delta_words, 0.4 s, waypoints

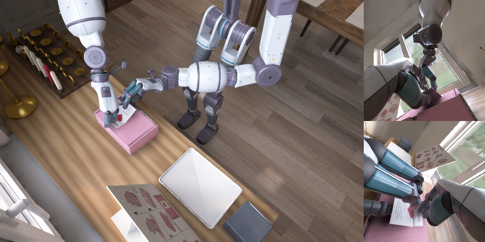R -237 867 559, -13 98 -16, 34 -11 -93, 0, tips 18 54 148, 32 56 152, 5 64 154. L -179 843 627, -61 41 -68, 22 91 35, 30, tips 22 -32 153, 29 -83 154, 5 -83 154. Camera 1720, 5 83 55, 100 -6 0

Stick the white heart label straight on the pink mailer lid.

R right 25 down 7 near 2 tipaway 0t501494501i502509503m500501500 L down 1 near 2 tipaway 0 open 1t500501501i500501501m500499501
